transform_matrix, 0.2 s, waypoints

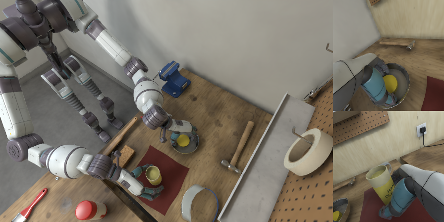R 930 -163 953, 35 70 -62, 89 -45 0, 89, tips 22 3 153, 30 113 155, 5 113 155. L 928 73 950, 17 -10 -98, -53 -85 0, 75, tips 21 -12 153, 30 -106 155, 6 -109 154. Camera 1087 -233 1812, -34 39 -86, 79 62 -3
right matrix: 0.275 0.894 0.354 0.930 0.550 -0.449 0.704 -0.163 0.788 0.001 -0.615 0.953; gripper: 0.089; thumb: 0.022 0.003 0.153; index: 0.030 0.113 0.155; middle: 0.005 0.113 0.155
left matrix: 0.828 -0.534 0.171 0.928 -0.524 -0.846 -0.103 0.073 0.199 -0.004 -0.980 0.950; gripper: 0.075; thumb: 0.021 -0.012 0.153; index: 0.030 -0.106 0.155; middle: 0.006 -0.109 0.154

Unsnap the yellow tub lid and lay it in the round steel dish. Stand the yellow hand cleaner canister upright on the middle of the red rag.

right matrix: 0.275 0.894 0.354 0.922 0.550 -0.448 0.704 -0.177 0.788 0.001 -0.615 0.972; gripper: 0.090
left matrix: 0.828 -0.533 0.171 0.928 -0.523 -0.846 -0.104 0.073 0.200 -0.004 -0.980 0.971; gripper: 0.078; thumb: 0.021 -0.010 0.153; index: 0.030 -0.105 0.155; middle: 0.007 -0.110 0.154
